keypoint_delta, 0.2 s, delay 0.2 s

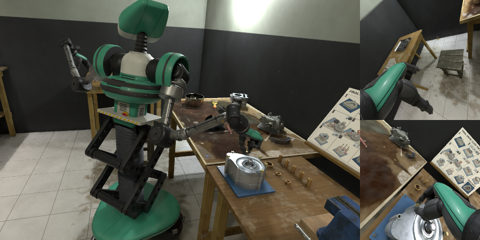R 313 476 821, 6 100 4, 91 -7 40, 1, tips 15 36 124, 16 58 126, 6 45 70, -10 42 62, -21 41 55. L -686 355 1649, 0 100 0, -50 0 -86, 96, tips 15 12 123, 21 -106 124, 4 -106 125, -13 -107 122, -28 -104 102. Base. Camera 581, 2 39 92, 100 -6 0

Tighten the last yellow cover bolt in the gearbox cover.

R500500500496501498504500501t492499500i509500500m500500500r500500499l500500500 L500500500 B500500500
